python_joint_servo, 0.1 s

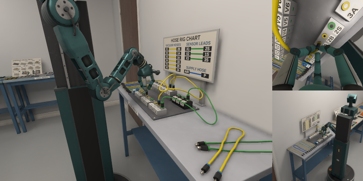R joints -114 13 121 -12 -88 -158, -83 392 975, -14 11 -98, -1 -99 -11, 14, tips 0 -17 153, 13 7 153, -13 8 152. Torso joints 729. Base. Camera 702 66 1230, -91 30 -30, 33 94 -6
arm.servo_j([-1.989, 0.229, 2.106, -0.201, -1.539, -2.749])
arm.gripper.move(0.014)
arm.move_thumb(0.000, -0.017, 0.153)
arm.move_index(0.013, 0.007, 0.153)
arm.move_middle(-0.013, 0.008, 0.152)
torso.move(0.729)
base.move(0.000, 0.000, 0.000)

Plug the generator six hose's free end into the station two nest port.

arm.servo_j([-2.033, 0.320, 2.014, -0.275, -1.657, -2.799])
arm.gripper.move(0.006)
arm.move_thumb(0.000, -0.012, 0.153)
arm.move_index(0.009, 0.006, 0.152)
arm.move_middle(-0.009, 0.006, 0.152)
